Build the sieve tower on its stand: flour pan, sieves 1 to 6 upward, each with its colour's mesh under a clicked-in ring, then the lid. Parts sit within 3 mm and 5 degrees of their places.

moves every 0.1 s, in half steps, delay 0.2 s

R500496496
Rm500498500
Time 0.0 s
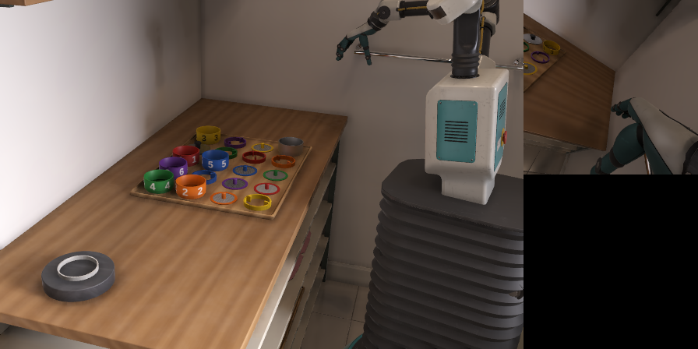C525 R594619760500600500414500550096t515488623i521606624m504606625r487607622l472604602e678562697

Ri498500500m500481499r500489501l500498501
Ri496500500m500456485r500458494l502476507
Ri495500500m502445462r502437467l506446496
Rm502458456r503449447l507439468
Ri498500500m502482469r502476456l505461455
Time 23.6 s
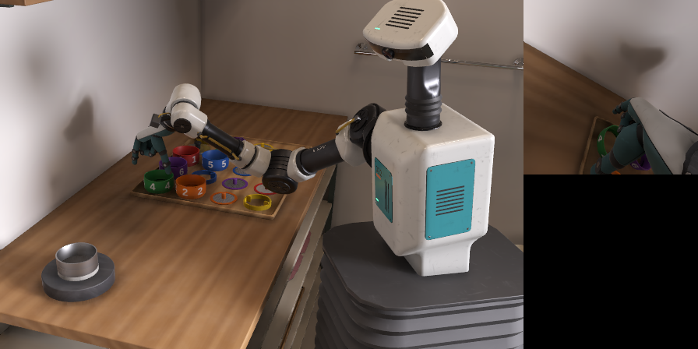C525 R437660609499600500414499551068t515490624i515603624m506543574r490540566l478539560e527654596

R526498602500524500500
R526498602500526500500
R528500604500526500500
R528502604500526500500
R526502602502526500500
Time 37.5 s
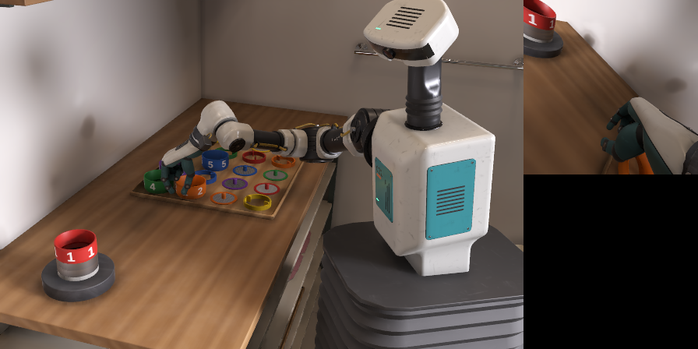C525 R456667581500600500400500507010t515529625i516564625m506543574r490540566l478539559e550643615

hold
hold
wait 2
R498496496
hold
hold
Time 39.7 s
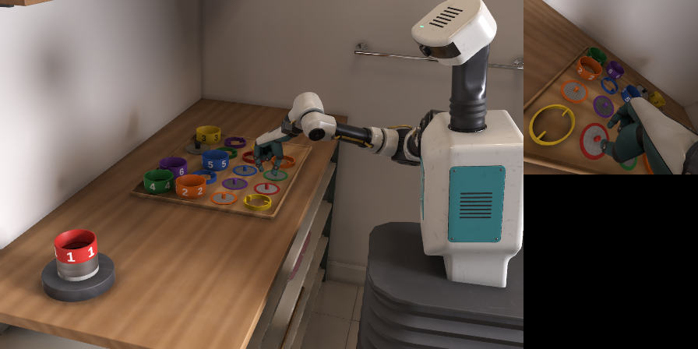C525 R517667621499600500411499545011t515528624i515565625m506543574r490540566l479539560e615645616

hold
hold
hold
hold
hold
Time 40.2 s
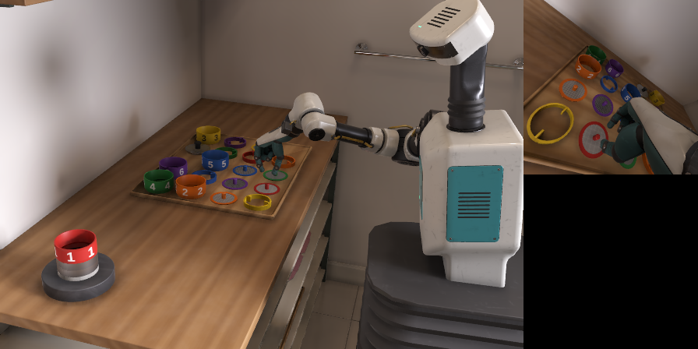C525 R516668622500600500411500545011t515528624i515565625m506543574r490540566l479539560e615645616

hold
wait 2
R498516496
R497536496
R498546498
R500540498t500505500i500495500
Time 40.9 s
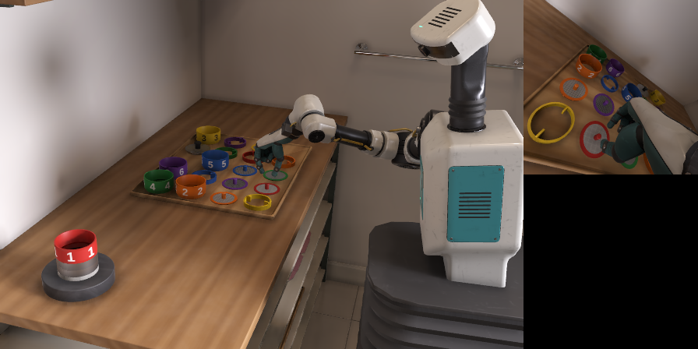C525 R516672621500600500411500545011t515528624i515565625m506543574r490540566l479539560e614651613

R500528496
R500516496t500505500i500495500
Rt500504500i500495500
Rt500504500i501495500
R500496498t500504500i501494500
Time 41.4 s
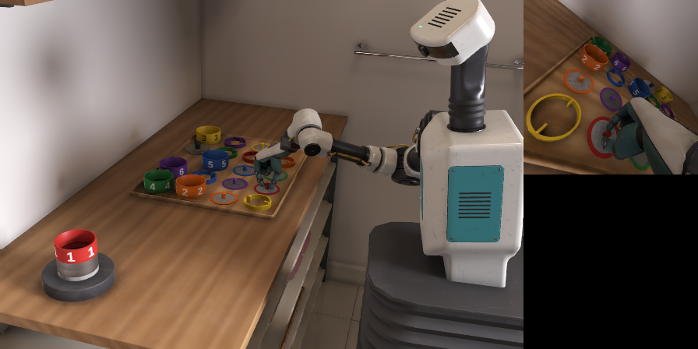C525 R515680621500600500411500545003t515533624i516560626m506543574r490540566l479539560e614657609

Rt500503499i500496499
Rt501508497i501491496m500500498r500500498l500500498
R502496498t501513495i502487494m500500497r500500497l501500497
R502488498t501515495i502487495m500500497
R500474498m500500497r500500497l501501497
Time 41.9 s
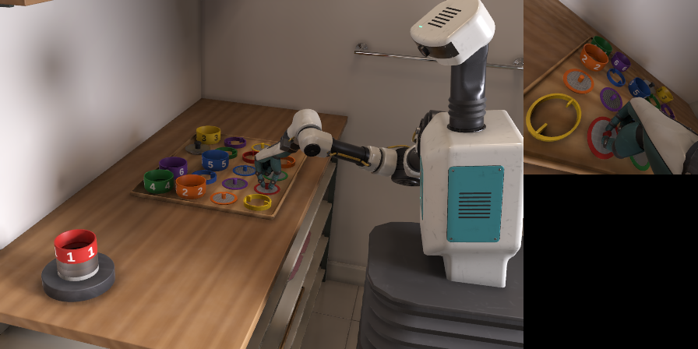C525 R515680621500600500411500545000t515535624i516557625m506544573r490540564l479539558e614657609

R500456496m500500497r500500497
R500444496t502513496i502486495m500500497l500500498
R500442498m500500497r500500497l500500498
R496442500
R481440508m500500497r500501497l500501498
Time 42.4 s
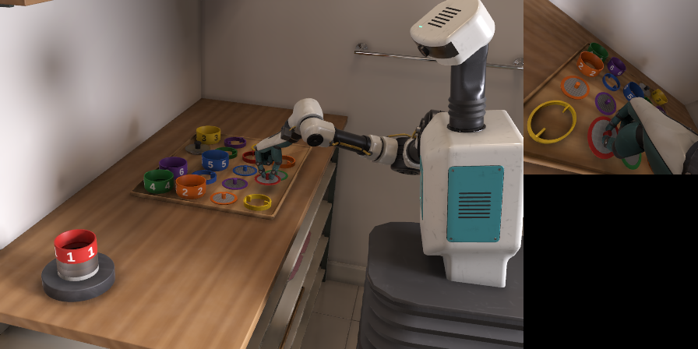C525 R516669621500600500411500545000t515535624i516557625m506544568r490540560l479540554e614648615

R462436514
R441436521502500502500
R426442527t502514495i502487495m500500497r499501499l500501498
R416456530502500502500
R409470533
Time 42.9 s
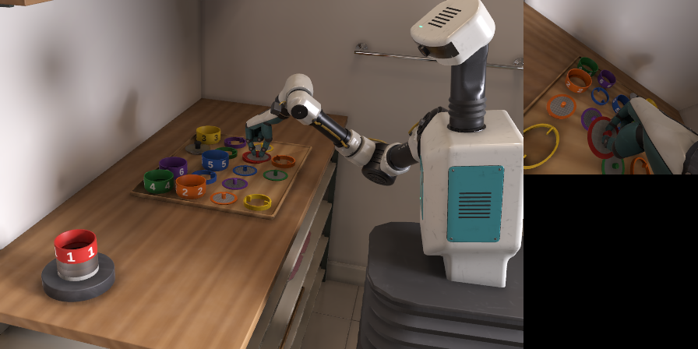C525 R503653627499600500411499545000t515535624i516557625m506544565r490541557l478541552e586657605

R420484530m500501499r500501499
R439494523
R464500516
R483504508
hold
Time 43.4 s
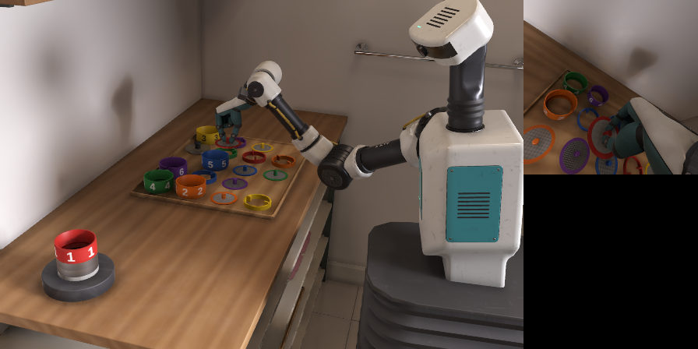C525 R484650634499600500411499545000t515536624i516557625m507545563r490542556l478542551e561652594

R500500500
R500498498502500502500
hold
hold
B500500503
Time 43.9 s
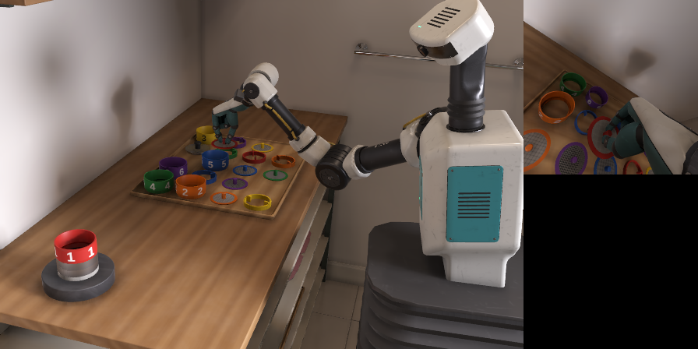C525 R483651635498600501411497545000t515536624i516557625m507545563r490542556l478542551e561652594

B501499511
B503499523
B504499534
B504498544
B505498554
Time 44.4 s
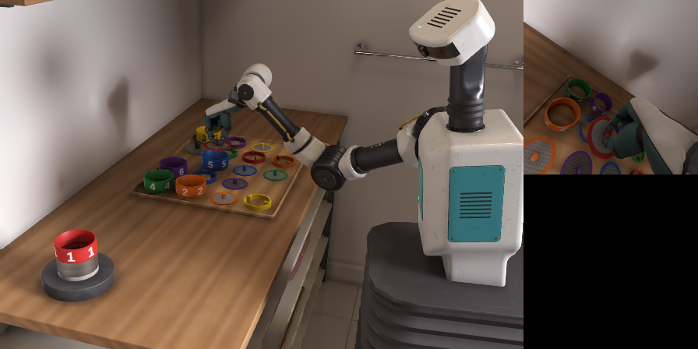C525 R474651627497600501408497539000t515536624i516557625m507545563r490542556l478542551e554652591

B506498562
B507497568
B507497573
B508497576
B508497577
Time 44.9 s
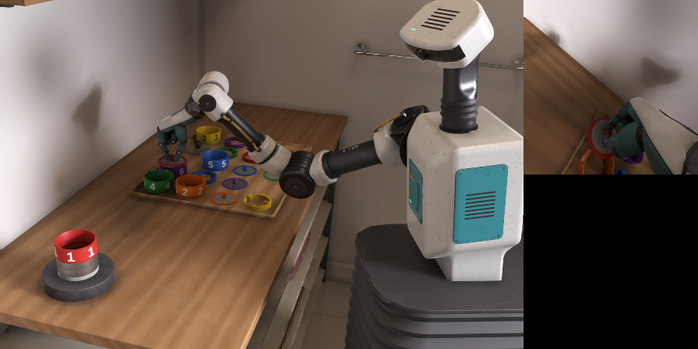C525 R444651592497600500401497516000t515536624i516557625m507545563r490542556l478542551e530652576

R502494498 B507497576
B507498575
B507498572
B507497566
B506497557
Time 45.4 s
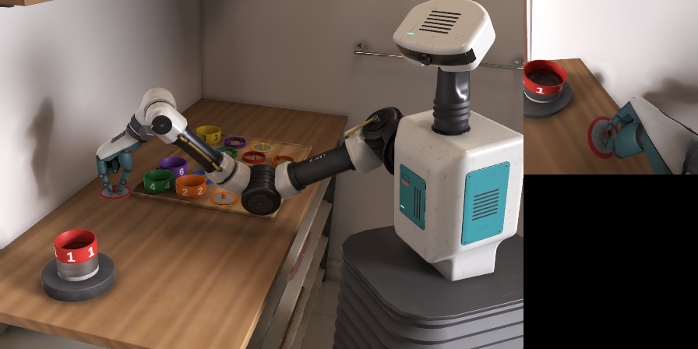C525 R419651542497600500401497487000t515536624i516557625m507545563r490542556l478542551e507652551

B505498549
B503499540
B502499530
B502499518
B501500508
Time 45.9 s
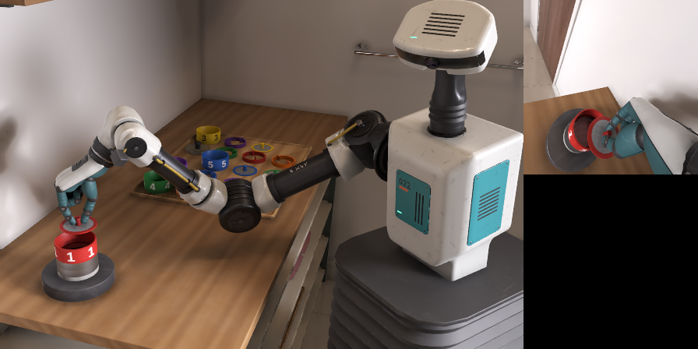C525 R412651509497600499405497470000t515536624i516557625m507545563r490542556l478542551e497652533

hold
hold
hold
hold
hold
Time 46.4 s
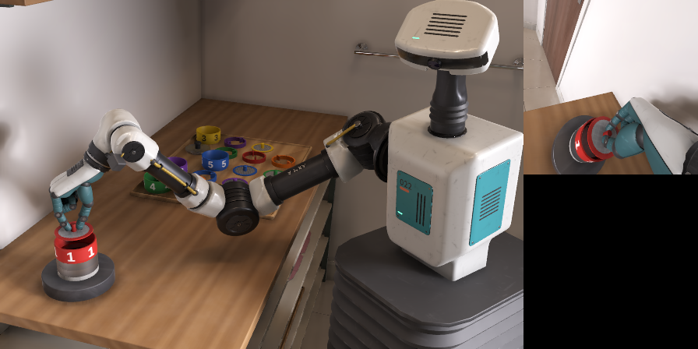C525 R412651506497600499405497469000t515536624i516557625m507545563r490542556l478542551e496652532

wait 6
R504510497502500500500
R507522493504500500500
R507520495
R504512498
R502514500
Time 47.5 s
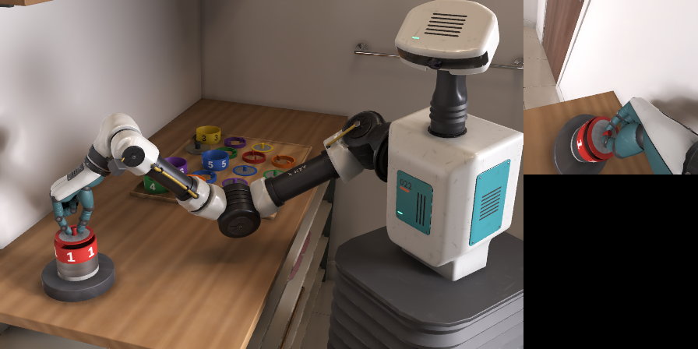C525 R412654505498600501405498469000t515536624i516557625m507545563r490542556l478542551e497654531

R502518500
R504522498
R504522498
R502516498
R502510498
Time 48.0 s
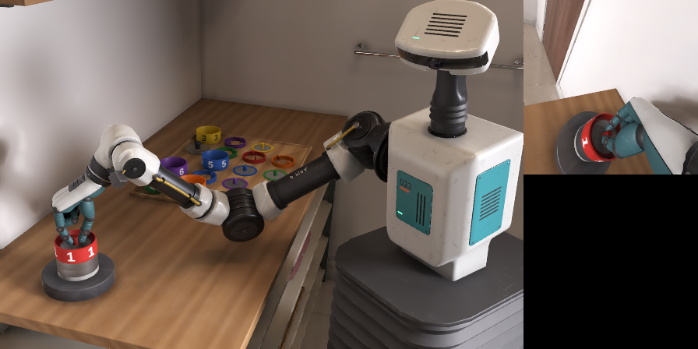C525 R412659505497600501405498469000t515536624i516557625m507545563r490542556l478542551e499657532

R502504498
hold
Rt503513496r500501499
R502498500
hold
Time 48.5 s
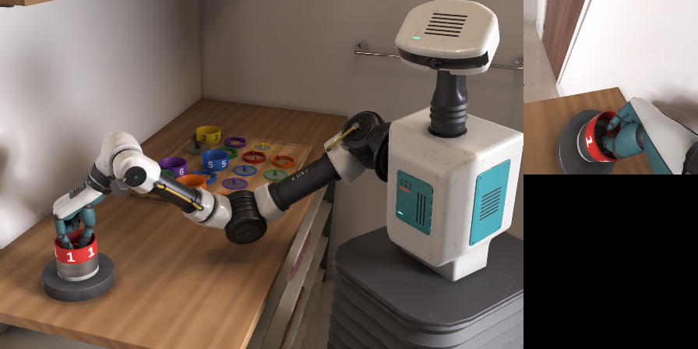C525 R412662505497600501405498469001t515535624i516557625m507545563r490543556l478542551e500658533

hold
Rt502510497i502490497
R504496500t501503499i501497499
R504494500t500499500i500501500
R502492500t500497500i499503500
R502480498t500495500i499505500
R502468498t500490500i499511499m500499505r500498504l500499504
R504454498t499493500i499509500m500499504l500499503
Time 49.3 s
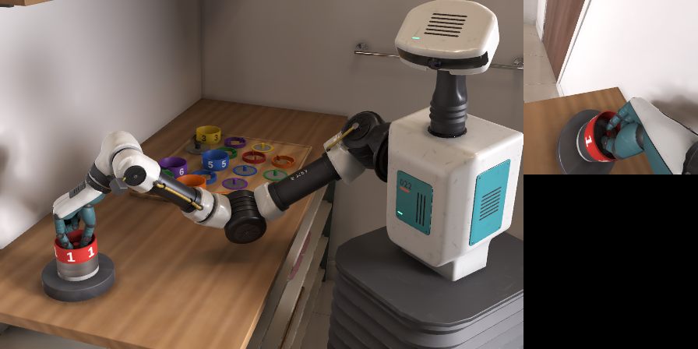C525 R412661505498600501405498469005t516532624i516560626m507545563r490543556l478542551e499657533

R504448500i500505500m500499507r500498507l501498506
R502462500t500499500l500499503
R502484500m500501504r500500504
Rm500501503r500500502l500500502
Rr500500502
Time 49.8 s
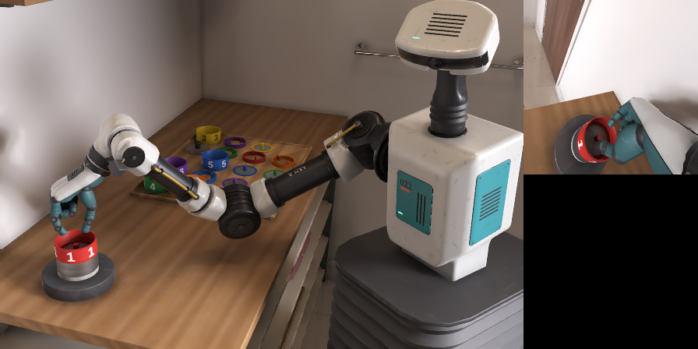C525 R412653505497600501405498469016t515525624i515569625m507544570r490540563l478539556e497653531

Rm500500502r500500502
Rl501500502
hold
R504496500m499499501
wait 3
B500500498
B499499491
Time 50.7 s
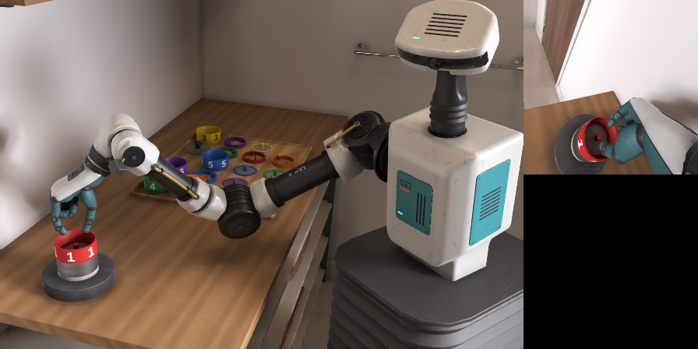C525 R412653505497600501405498469016t515525624i516568625m506543574r490541566l479539560e497653531

B499497480
B498495470
B497494461
B496493452
B496492443
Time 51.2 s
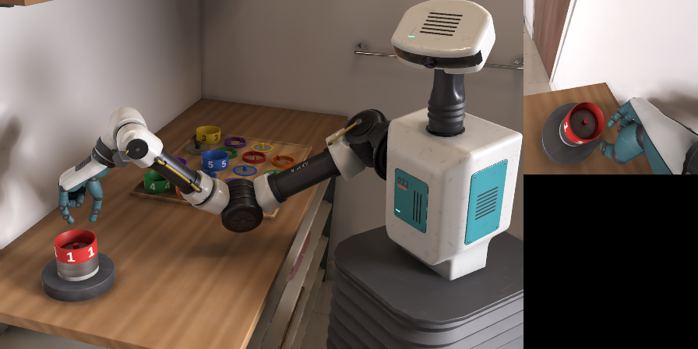C525 R413653524497600501403498477016t515525624i516568625m506543574r490541566l479539560e500653542

B496491436
B495490431
B494489426
R504496498 B494488423
B494488421
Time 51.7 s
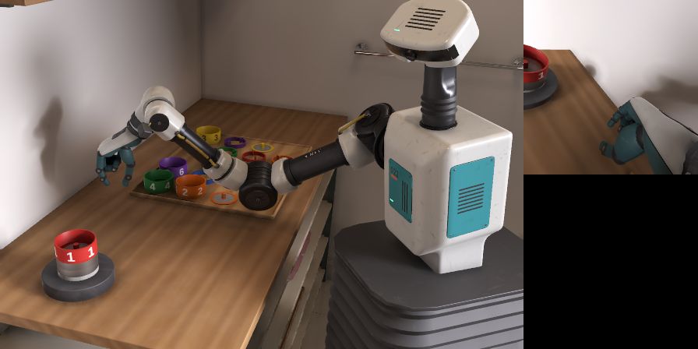C525 R425653575498600502400498502016t515525624i516568625m506543574r490541566l479539560e513653571

B494489421
B494489422
B494489424
B495490429
B495490433
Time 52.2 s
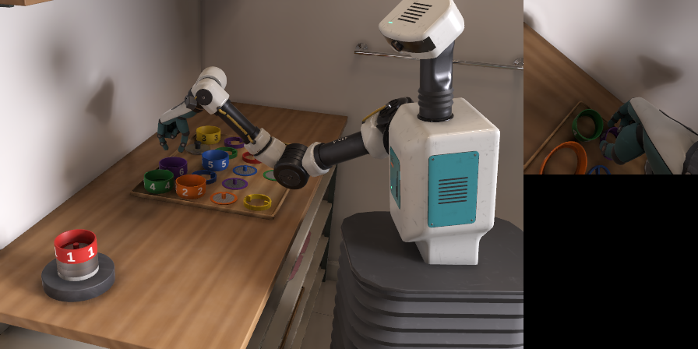C525 R455653631498600502405498531016t515525624i516568625m506543574r490541566l479539560e539653601

B496491439
B496492447
B497493454
B497495464
B498496473
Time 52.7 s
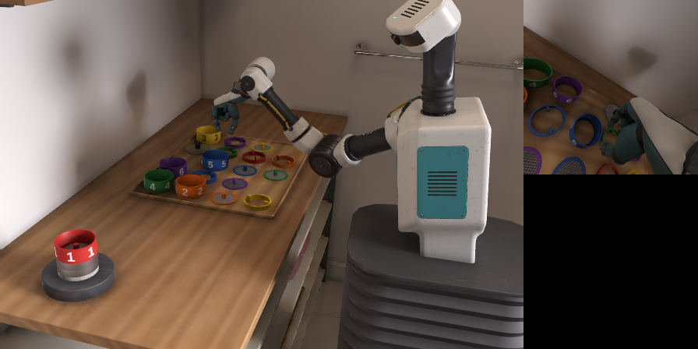C525 R488653665499600502414498551016t515525624i516568625m506543574r490541566l479539560e562653618

B499498483
hold
hold
hold
hold
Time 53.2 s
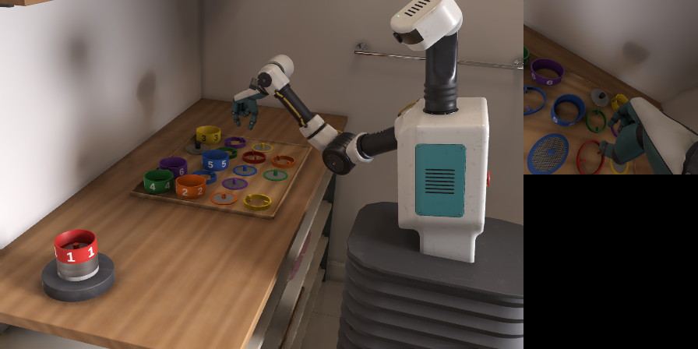C525 R497653672499600503417498556016t515525624i516568625m506543574r490541566l479539560e569653621

hold
hold
hold
hold
R500496498500454498500t500510500i500495500
R504496500500414498500
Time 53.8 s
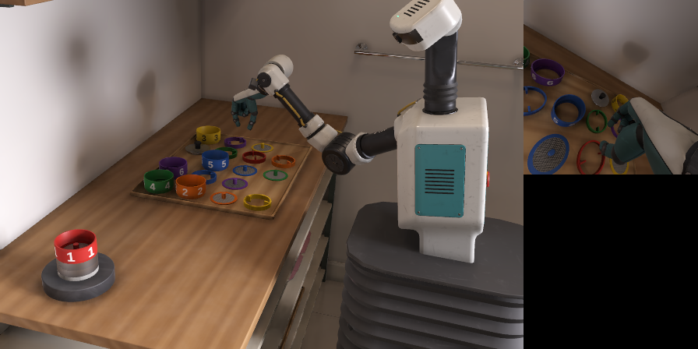C525 R497653672499600503417498556016t515525624i516568625m506543574r490541566l479539560e569653621

R518490514500428500500t500504500i500495500
R527490525500460502500t500503500i500495500
R529504530498474500500i500498499
R529520530498478500500t500507498i500494498m500500499r500500499l500500499
R522534521498478500500t500501499i500497499m500500501r500499500l500499500
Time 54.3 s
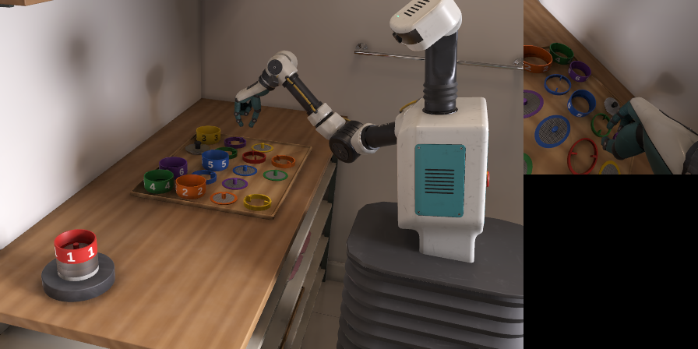C525 R501653676499600502400499510004t515533624i516562626m506543574r490541566l479539560e577646631

R516542514498478500500t501505498i501493499m500500499r500500499l500500499
R511542509498480500500t501508497i502490497m500500497r500500497l500500497
R507536505500484500500t501510497i502489497l501500497
R504528500500490500500t499493502i499506502m500500502r500500502l500500501
R502518498t499496501i499503501m500500502r500500502l500500502
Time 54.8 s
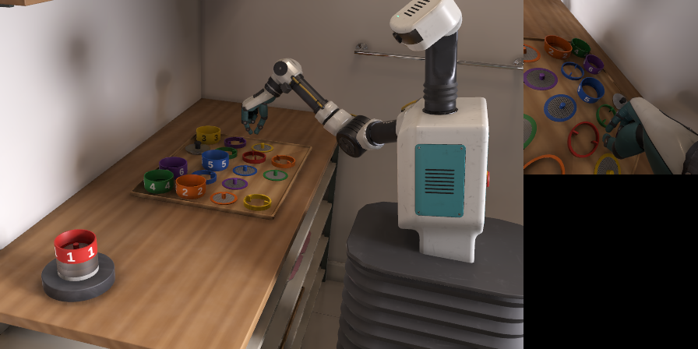C525 R505663681500600500401500490000t516541622i517552623m506543572r490540564l479539557e580645633

R502510498t499494502i498506502m500500502r500500502
R502504496t500498501i499503501m500500501r500500501l500500501
R502500496
hold
hold
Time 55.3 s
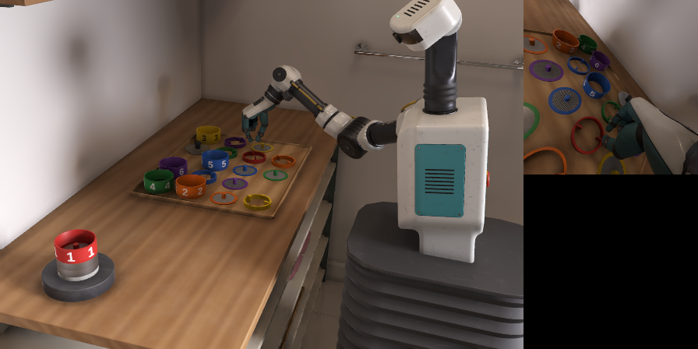C525 R506668681500600500401500487001t515535624i516558625m506543574r490540566l478539559e581646633

R500520498
R500542498502498498500
R500546498
R502534498
R502526498
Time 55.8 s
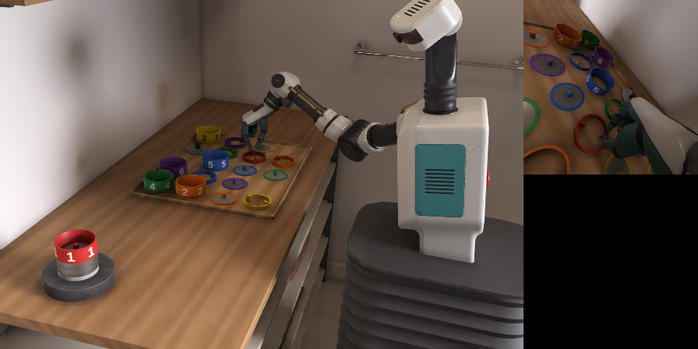C525 R505675682501600500401501486001t515535624i516559625m506543574r490540566l478539559e581648631

R502516498
R500506502
R500500504t500505500i501495500
hold
R502494500i501495500
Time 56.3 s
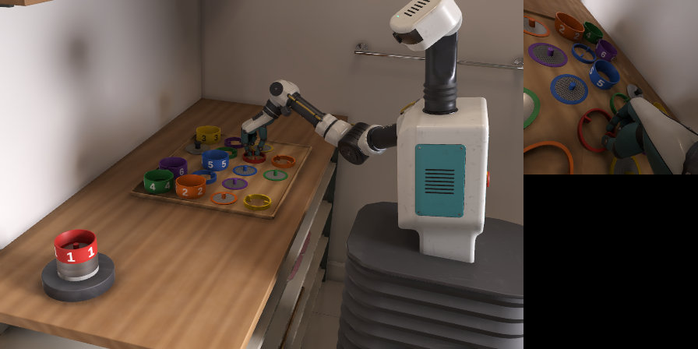C525 R505680682501600501401501486001t515535624i516559625m506543574r490540566l478539559e581649631

Ri500496500
R502494498t500503499i500496499
R502486498t501508497i501492496m500500497r500500497l501501498
R502474498t501510496i502491495
R500456496t501511496i502490496m500500497r500500497l501501497
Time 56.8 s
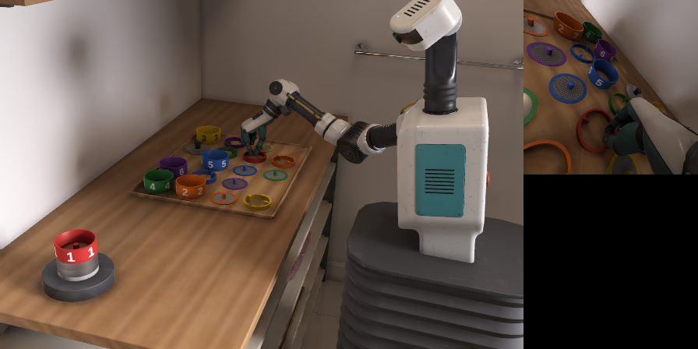C525 R505679683501600501401501486000t515538624i516554626m506543574r490540565l479539559e580648631

R500444496t501510497m500500497r500500497
R502440496m500500497r500500497l500500498
R502442496m500500497r500500497l500500498
R502436496500502504500t501509497m500500497r500500497l500500498
R504428497501506508500
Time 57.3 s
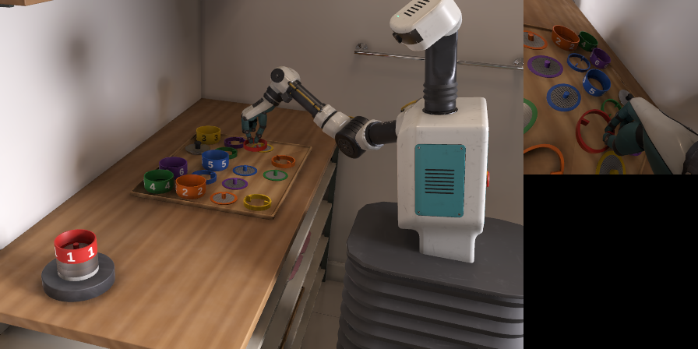C525 R505667683500600501401501486000t515540624i517554625m506543569r490540561l479540555e579644633

R505432495501506510500m500500497r500501497l500501498
R505444493
R505464493500500504500m500500497l500501498
R505482493
R505492495m500501498r499501499
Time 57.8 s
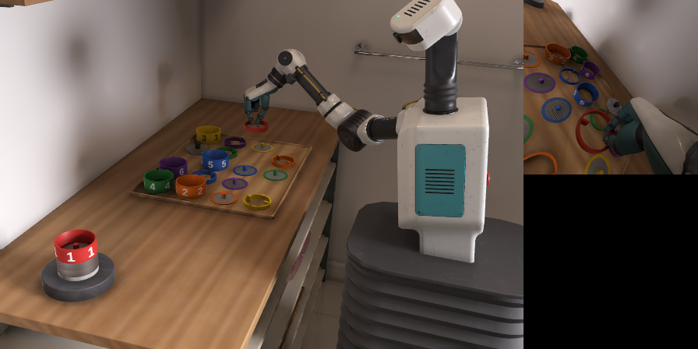C525 R506652682494600501401495489000t515540624i517554625m506544565r490541557l478541552e581641635

hold
hold
Rr500502499
B501501505
B501503514
B502506525
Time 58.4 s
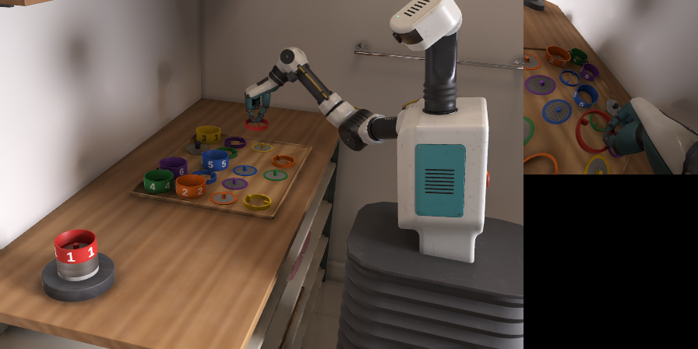C525 R505651681494600501401494489000t515540624i517554625m506545563r490543556l478541551e581641636

B503508535
B504510544
B505512553
B506513560
B506514566
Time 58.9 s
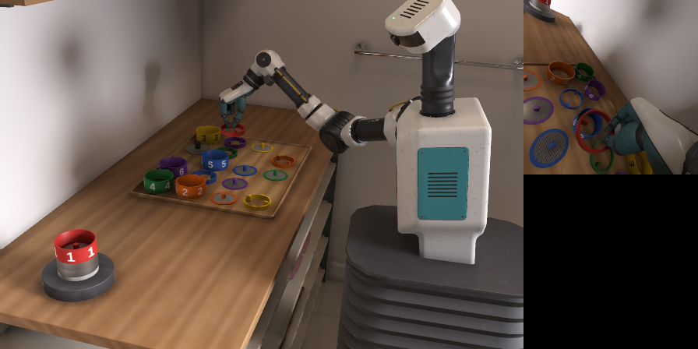C525 R479651661494600500404494474000t515540624i517554625m506545563r490543556l478541551e561641626

B506516572
B506517575
B507518577
B507518579
B507518579
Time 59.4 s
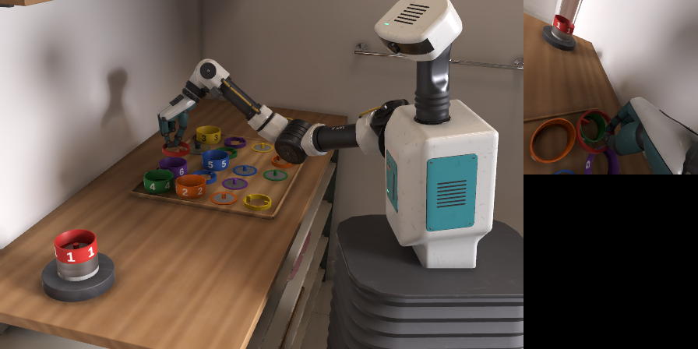C525 R440651613494600498414494449000t515540624i517554625m506545563r490543556l478541551e528641602

B506517577
B506517573
B506516571
B506515565
B505513557
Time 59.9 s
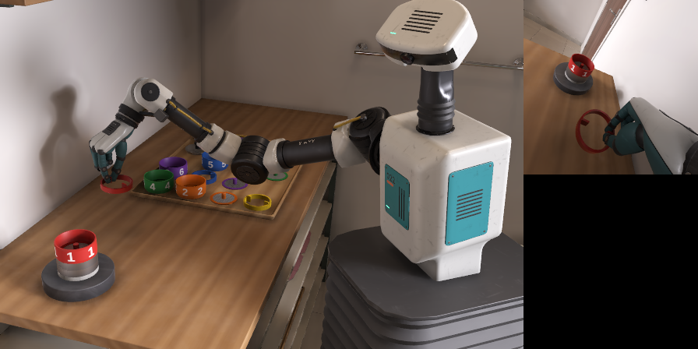C525 R414651553495600497432494427000t515540624i517554625m506545563r490543556l478541551e501641568

B504511550
Rt502509497 B504509541
B503507532
B502505522
B501502512
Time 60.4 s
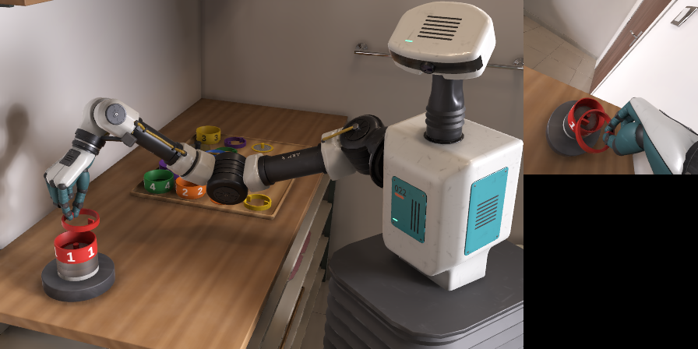C525 R407651516495600496446494416000t515540624i517554625m506545563r490543556l478541551e491641547

hold
hold
hold
hold
hold
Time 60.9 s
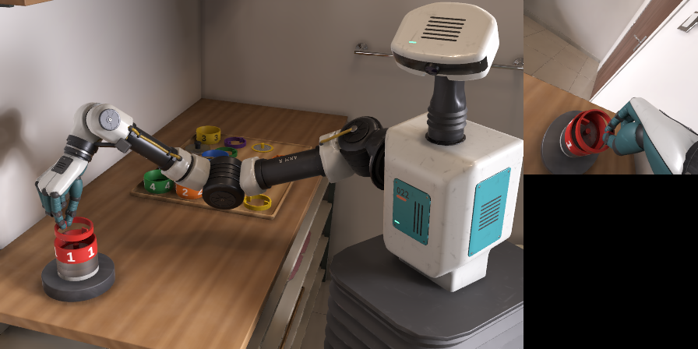C525 R406651509496600496448494415000t515540624i517554625m506545563r490543556l478541551e489641541

hold
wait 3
R504496500
R504498498
R505504495502500502500
R505510493
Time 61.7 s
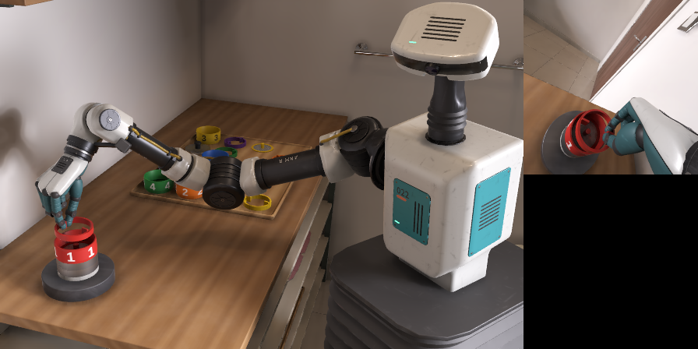C525 R406652509496600496448494415000t515540624i517554625m506545563r490543556l478541551e489641541

R505510495
R504508498
R504510498
R504514500
R502516500
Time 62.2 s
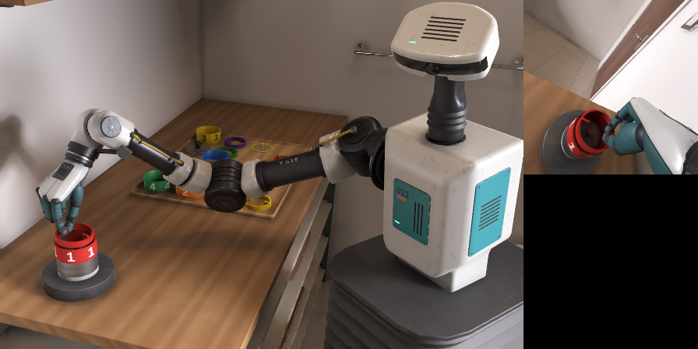C525 R407655508495600497448494415000t515540624i517554625m506545563r490543556l478541551e490643541

R502518500
R504518498
R504516498
R502510498
R502506498
